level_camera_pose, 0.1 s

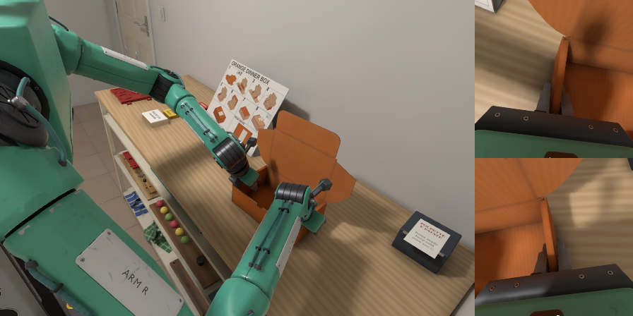R 237 625 569, 41 83 37, 67 0 -74, 13. L 78 629 739, 39 85 35, 68 -1 -73, 13. Base. Camera 1474, 3 57 82, 100 -5 0
R559656392541583537567500426013 L520657435539585535568499427013 B500500500

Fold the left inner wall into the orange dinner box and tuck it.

R560660392543582538567500426013 L520663436541582540569501427013
